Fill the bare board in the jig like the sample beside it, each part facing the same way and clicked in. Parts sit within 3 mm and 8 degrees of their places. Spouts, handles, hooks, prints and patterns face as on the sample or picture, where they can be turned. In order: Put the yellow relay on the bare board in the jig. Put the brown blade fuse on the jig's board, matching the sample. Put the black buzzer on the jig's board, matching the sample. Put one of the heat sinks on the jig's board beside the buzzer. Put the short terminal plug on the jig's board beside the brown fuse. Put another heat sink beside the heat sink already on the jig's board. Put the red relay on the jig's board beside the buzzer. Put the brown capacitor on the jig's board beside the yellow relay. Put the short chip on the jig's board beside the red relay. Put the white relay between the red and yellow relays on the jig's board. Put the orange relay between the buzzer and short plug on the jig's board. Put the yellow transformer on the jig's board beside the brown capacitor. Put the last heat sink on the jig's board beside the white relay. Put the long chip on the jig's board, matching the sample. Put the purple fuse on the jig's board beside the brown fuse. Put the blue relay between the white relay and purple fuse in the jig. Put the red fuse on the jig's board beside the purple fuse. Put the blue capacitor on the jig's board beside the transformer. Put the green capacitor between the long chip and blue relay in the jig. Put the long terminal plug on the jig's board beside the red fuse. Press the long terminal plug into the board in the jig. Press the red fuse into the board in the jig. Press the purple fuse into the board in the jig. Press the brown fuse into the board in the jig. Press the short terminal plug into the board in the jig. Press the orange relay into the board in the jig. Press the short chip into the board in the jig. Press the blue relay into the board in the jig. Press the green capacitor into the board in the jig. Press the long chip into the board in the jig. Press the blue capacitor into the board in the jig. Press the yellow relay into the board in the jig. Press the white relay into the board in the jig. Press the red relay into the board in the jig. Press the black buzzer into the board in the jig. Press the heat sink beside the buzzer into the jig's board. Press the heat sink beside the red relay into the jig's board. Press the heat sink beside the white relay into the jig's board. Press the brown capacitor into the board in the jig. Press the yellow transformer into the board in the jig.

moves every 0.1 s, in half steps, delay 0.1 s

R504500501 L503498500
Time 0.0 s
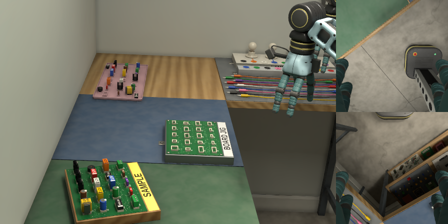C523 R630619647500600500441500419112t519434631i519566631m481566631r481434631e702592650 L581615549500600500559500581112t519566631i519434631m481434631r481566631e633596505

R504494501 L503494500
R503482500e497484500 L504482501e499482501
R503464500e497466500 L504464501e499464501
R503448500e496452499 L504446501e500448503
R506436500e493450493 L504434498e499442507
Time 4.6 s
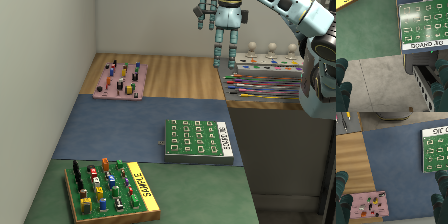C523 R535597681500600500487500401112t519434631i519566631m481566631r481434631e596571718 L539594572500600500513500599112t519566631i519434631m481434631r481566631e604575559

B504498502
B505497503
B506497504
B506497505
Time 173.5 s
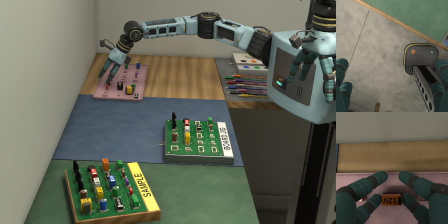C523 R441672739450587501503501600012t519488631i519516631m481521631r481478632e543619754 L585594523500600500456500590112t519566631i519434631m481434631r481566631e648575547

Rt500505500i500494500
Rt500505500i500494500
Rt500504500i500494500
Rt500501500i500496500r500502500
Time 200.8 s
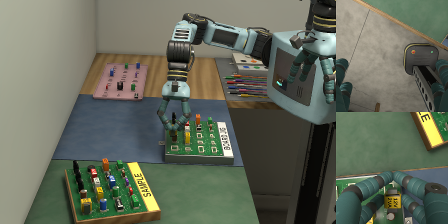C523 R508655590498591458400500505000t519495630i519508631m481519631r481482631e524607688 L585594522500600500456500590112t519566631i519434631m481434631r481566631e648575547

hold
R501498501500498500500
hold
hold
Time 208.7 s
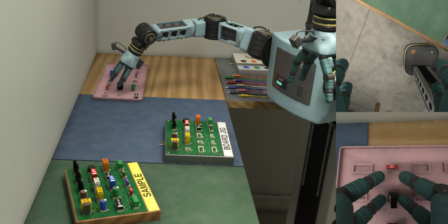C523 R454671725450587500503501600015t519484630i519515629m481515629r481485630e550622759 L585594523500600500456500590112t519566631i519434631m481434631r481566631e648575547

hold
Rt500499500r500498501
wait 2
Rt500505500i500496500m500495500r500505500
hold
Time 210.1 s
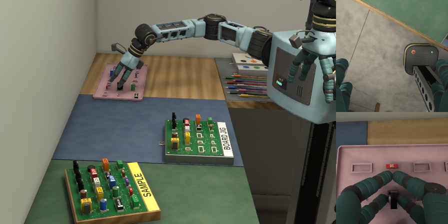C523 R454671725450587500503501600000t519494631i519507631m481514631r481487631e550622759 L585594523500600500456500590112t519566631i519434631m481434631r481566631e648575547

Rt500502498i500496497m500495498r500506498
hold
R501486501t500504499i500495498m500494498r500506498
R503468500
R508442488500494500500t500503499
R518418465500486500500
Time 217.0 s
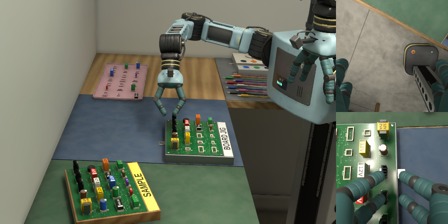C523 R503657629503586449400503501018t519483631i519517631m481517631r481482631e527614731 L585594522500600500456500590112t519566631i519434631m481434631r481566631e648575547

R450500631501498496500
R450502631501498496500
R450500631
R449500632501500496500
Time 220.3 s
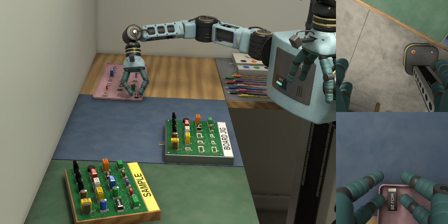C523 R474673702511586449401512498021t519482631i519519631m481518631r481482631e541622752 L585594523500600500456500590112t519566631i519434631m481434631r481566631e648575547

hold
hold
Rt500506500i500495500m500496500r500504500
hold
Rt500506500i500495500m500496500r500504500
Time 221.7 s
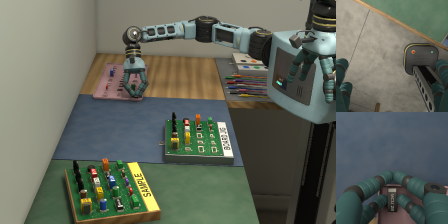C523 R474674702511586449401512498000t519496631i519508631m481514631r481487631e541622752 L585594523500600500456500590112t519566631i519434631m481434631r481566631e648575547

R503458497
R512432478
R524414457
R538418426
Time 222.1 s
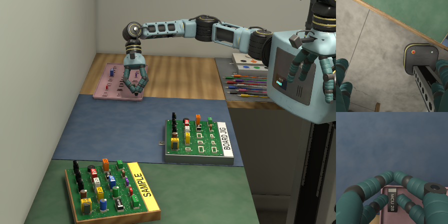C523 R475666700511586449401511498000t519496631i519508631m481514631r481487631e542621752 L585593523500600500456500590112t519566631i519434631m481434631r481566631e648575547

R549436403t500503498i500495498
R556460389
R560478382e487488485
R560492379499500499500
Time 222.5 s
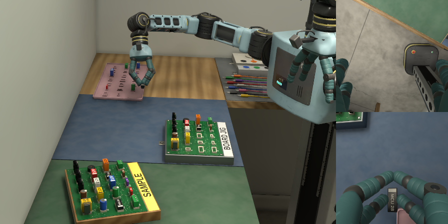C523 R483656683510586450401511498000t519496631i519508631m481514631r481487631e541619751 L585594523500600500456500590112t519566631i519434631m481434631r481566631e648575547

R562496377t500503499i500496498
R562498377499502499500
R562498377t500502499
R562500377
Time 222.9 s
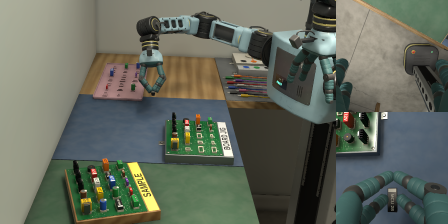C523 R493655662511586450401512499000t519496631i519509631m481514631r481487631e536618746 L585594523500600500456500590112t519566631i519434631m481434631r481566631e648575547

R562500377e461484445
R562500377
R562500377
R562500377
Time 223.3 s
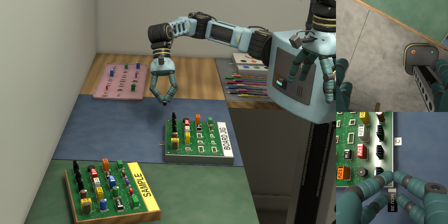C523 R502655644511586450401512499000t519495631i519508631m481514631r481487631e531616739 L585594523500600500456500590112t519566631i519434631m481434631r481566631e648575547

R562500377
R562500377500502500500e466480404
R562500377e472480398
R562504377e479480393
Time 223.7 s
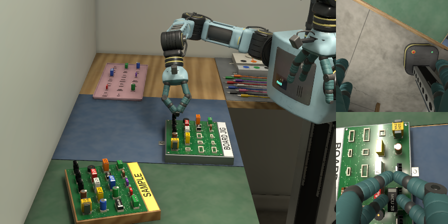C523 R514655620511586451401512500000t519495631i519508631m481514631r481487631e523612719 L585594522500600500456500590112t519566631i519434631m481434631r481566631e648575547

R560506379e486484389
R559510383
R554510392i500497498
R543508415
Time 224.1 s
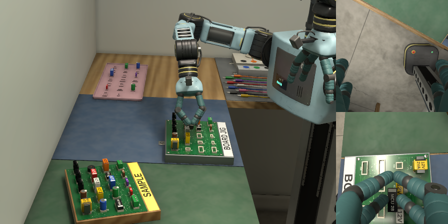C523 R522656601510587451401512500000t519495631i519508631m481514631r481487631e521609705 L585594522500600500456500590112t519566631i519434631m481434631r481566631e648575547

R530506441497502500500
R517502470
hold
hold
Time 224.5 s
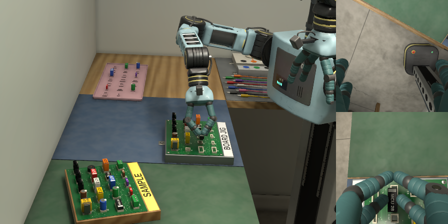C523 R529657589510586451401512501000t519496631i519509630m481514631r481487631e522609693 L585594522500600500456500590112t519566631i519434631m481434631r481566631e648575547

hold
R501500501
hold
hold
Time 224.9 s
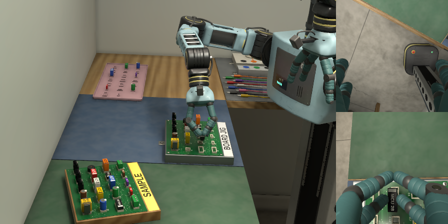C523 R529657588510586450401512501000t519496631i519509630m481514631r481487631e522609693 L585594522500600500456500590112t519566631i519434631m481434631r481566631e648575547

hold
R500498506
hold
hold
hold
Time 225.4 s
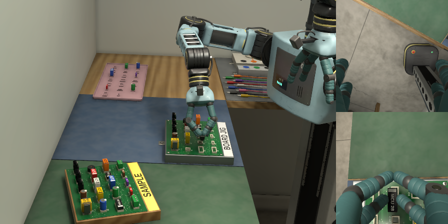C523 R529657589510586450401512501000t519496631i519509630m481514631r481487631e522609693 L585594522500600500456500590112t519566631i519434631m481434631r481566631e648575547

R500514503
R500528503499498499500
R500542503
R500546503
R502538504
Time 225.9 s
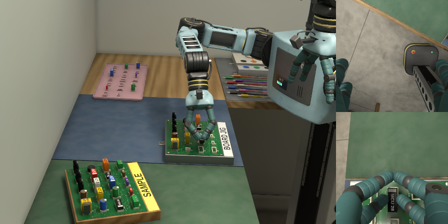C523 R529663589511586450401513500000t519496631i519509630m481514631r481487631e522612693 L585594522500600500456500590112t519566631i519434631m481434631r481566631e648575547

R502526504
R502514504
R500508503
hold
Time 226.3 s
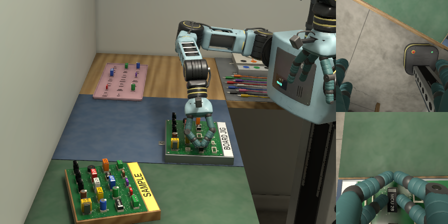C523 R529667589511586450401513500000t519496631i519509630m481513631r481487631e521614693 L585594522500600500456500590112t519566631i519434631m481434631r481566631e648575547

hold
hold
Rt500501499
Rt500498500i500500499m500497499r500503499
Rt500490500i500506500m500501499r500499499
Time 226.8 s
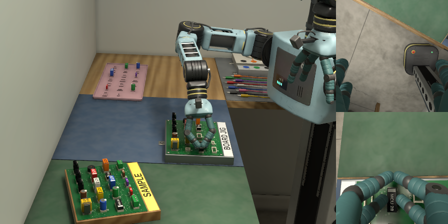C523 R529667589511586450401513500000t519495631i519509630m481513631r481487631e521614693 L585594522500600500456500590112t519566631i519434631m481434631r481566631e648575547

Rt500487500i500510501m500504500r500497500
Rt500489500r500497500
hold
R503498503t500498500i500502500
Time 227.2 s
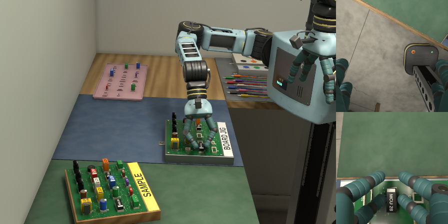C523 R528668589511586450401513500020t519482631i519518631m481516631r481483631e521614693 L585594522500600500456500590112t519566631i519434631m481434631r481566631e648575547

hold
R502492504t500501500
R499468507500502500500i500499500
R496442516500508500500
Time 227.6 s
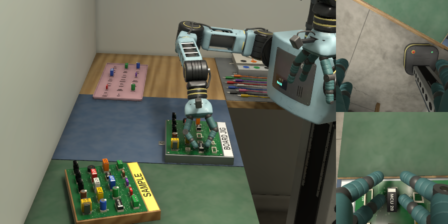C523 R528666589511586450401513500020t519482631i519518631m481517631r481483631e521613693 L585594522500600500456500590112t519566631i519434631m481434631r481566631e648575547

R488438543500522500500e503460544
R477452572500536500500e504458572
R470472592499544501500
R467486600501548501500
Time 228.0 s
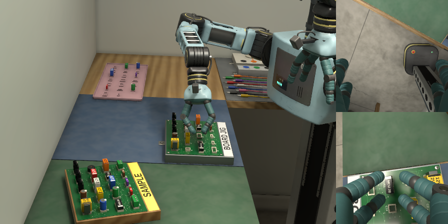C523 R526658597503586448402512514019t519482631i519517631m481517631r481483631e522608700 L585594522500600501456500590112t519566631i519434631m481434631r481566631e648575547

R466494602501548501500
R466498602501550501500
R467500600501550501500
R467500600501550501500
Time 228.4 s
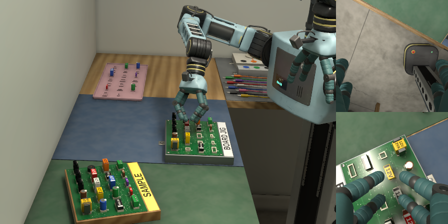C523 R518656616486585450412511545019t519482631i519517631m481517631r481483631e525605720 L585594522500600500456500590112t519566631i519434631m481434631r481566631e648575547

R466500602504550501500e527498574
R466502602504550501500e528502570
R467500603504550501500e531506567
R469502602503550500500e532512565
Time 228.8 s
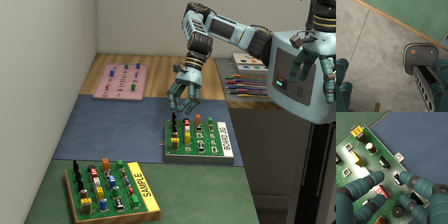C523 R512657633471586458429510569019t519482631i519517631m481517631r481483631e530606733 L585594522500600500456500590112t519566631i519434631m481434631r481566631e648575547

R467500603503550500500
R466500602504550501500
R466500602504552501500
R469502602504552501500
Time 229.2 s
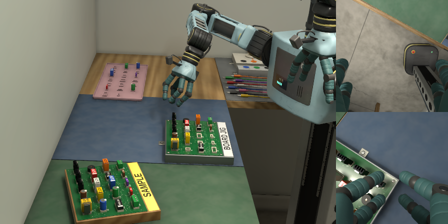C523 R507657649461586467449509585019t519483631i519517631m481517631r481483631e534608742 L585594522500600500456500590112t519566631i519434631m481434631r481566631e648575547

R469500602504552501500
R469500602504550501500
R469500602503550500500
R470500603503550500500
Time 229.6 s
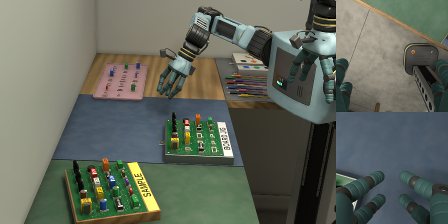C523 R500657668453586483480508598019t519483631i519517631m481517631r481483631e543614752 L585594522500600500456500590112t519566631i519434631m481434631r481566631e648575547

R470500603503550500500
R470500603504552501500
R470500603506552500500
R470500603506552500500
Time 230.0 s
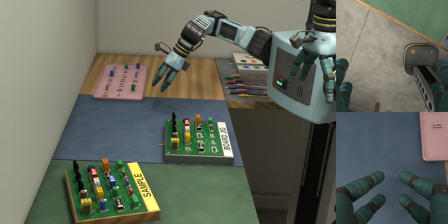C523 R495657684450587496506508600019t519483631i519517631m481517631r481483631e547618757 L585594523500600500456500590112t519566631i519434631m481434631r481566631e648575547

R469500602504550498500
R471500602503550500500
R471500602503550500500
R471500602503552500500
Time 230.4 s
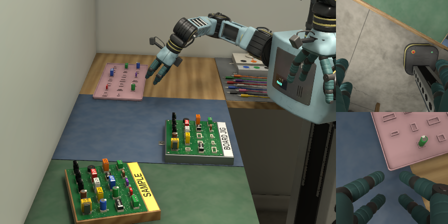C523 R489657704453587514538506592019t519483631i519517631m481517631r481483631e553621761 L585594523500600500456500590112t519566631i519434631m481434631r481566631e648575547

R471500602504552498500
R471500602504550498500
R471500602504550498500
R471500602504550498500
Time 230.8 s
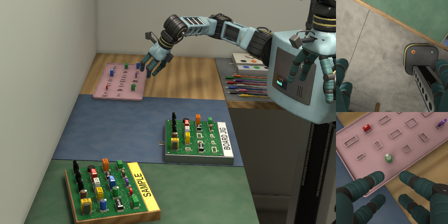C523 R484657721460587529564504577019t519483631i519517631m481517631r481483631e556622762 L585594523500600500456500590112t519566631i519434631m481434631r481566631e648575547

R471500602504552498500
R473498600503550500500
R473498600501550499500
R473500600501550499500
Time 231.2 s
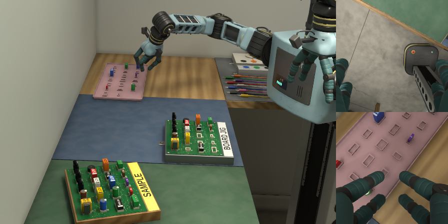C523 R479657739471587540584503554019t519483631i519517631m481517631r481483631e555622762 L585594523500600500456500590112t519566631i519434631m481434631r481566631e648575547

R473504600503550497500
R474508599504550498500
R473520597504550498500
R474536596503550500500
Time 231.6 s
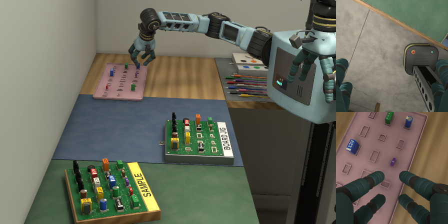C523 R474658756486587547596501527019t519483631i519517631m481517631r481483631e552621760 L585594523500600500456500590112t519566631i519434631m481434631r481566631e648575547

R476546584501544499500e469490477
R482548570501536499500e472488480 Le500496500
R490534546503522500500
hold
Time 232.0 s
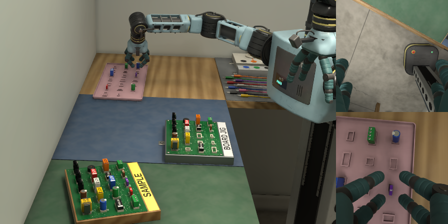C523 R471666769498587549600499505019t519483631i519517631m481517631r481483631e547619757 L585594523500600500456500590112t519566631i519434631m481434631r481566631e648574547

hold
hold
hold
hold
hold
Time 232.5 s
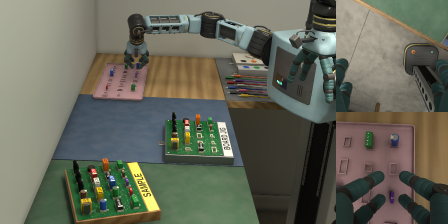C523 R470667770498587549600500503019t519483631i519517631m481517631r481483631e547619757 L585594523500600500456500590112t519566631i519434631m481434631r481566631e648574547

hold
R503498497
hold
hold
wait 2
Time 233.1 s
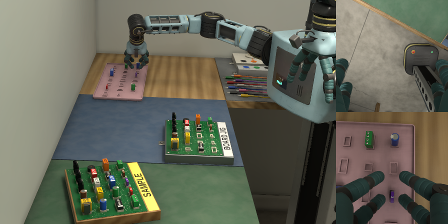C523 R470667769498587549600500503019t519483631i519517631m481517631r481483631e547619757 L585594523500600500456500590112t519566631i519434631m481434631r481566631e648574547

R503506500500506500500t500502500i500497499m500497499r500504499
R504516498500512500500t500508498i500488496m500488496r500513496
R504528498t500503499i500495498m500495498r500506498
R503534500t500509497i500487495m500487495r500514495
R503530500499502501500t500498501i500504502m500505502r500495502
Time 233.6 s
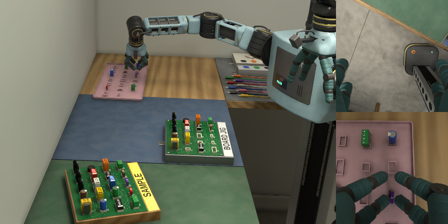C523 R471669769501587550600500499007t519488630i519510629m481510629r481491629e546619756 L585594523500600500456500590112t519566631i519434631m481434631r481566631e648574547

R503522500i500506503
Rt500495502m500507503
Rm500504502r500495502
Rr500498501
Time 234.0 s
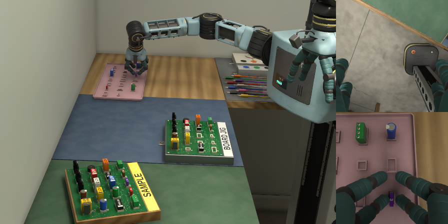C523 R471674769501587549600500498012t519486631i519514631m481514630r481487631e546620756 L585593523500600500456500590112t519566631i519434631m481434631r481566631e648574547

Rr500499500
hold
hold
hold
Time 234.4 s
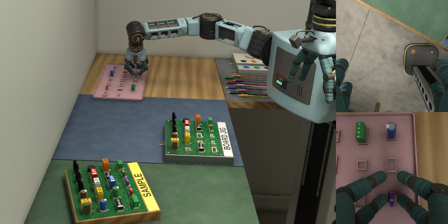C523 R471674769501587549600500498013t519485631i519514631m481515631r481485631e546620756 L585594523500600500456500590112t519566631i519434631m481434631r481566631e648574547

hold
hold
Ri500499500m500498500r500501500
Rt500504500i500496500m500494500r500505500
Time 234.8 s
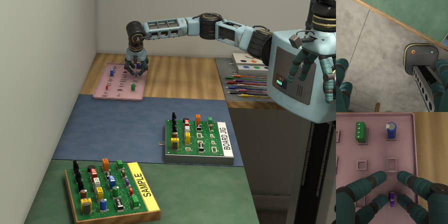C523 R471674769501587549600500498013t519485631i519514631m481515631r481485631e546620756 L585594523500600500456500590112t519566631i519434631m481434631r481566631e648574547

hold
Rt500504500i500495500m500494500r500505500
Rt500504500i500495500m500494500r500505500
Rt500504500i500495500m500499500r500501500
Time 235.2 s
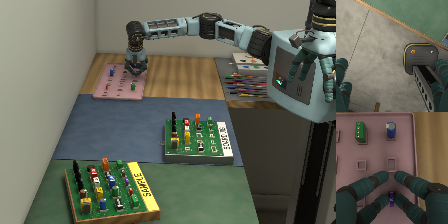C523 R471674769501587549600500498006t519489631i519511631m481510631r481489631e546620756 L585594523500600500456500590112t519566631i519434631m481434631r481566631e648574547

Rt500504500i500495500
Rt500501500i500499500m500496499r500503499
Rt500504498i500493496m500488495r500511496
R501476499500498500500t500510494i500483490m500479489r500520490
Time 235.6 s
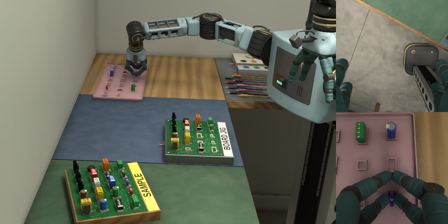C523 R471674769501587549600500498000t519493631i519507631m481509632r481490632e546620756 L585594523500600500456500590112t519566631i519434631m481434631r481566631e648574547

R504440496t500516490i500475484m500471482r500528483
R506414481500488500500t500509495i500485492m500480490r500519490
R510404460500474500500t500502499i500495498m500490496r500509496
R515420443500460500500t500499500i500500499m500494497r500505498
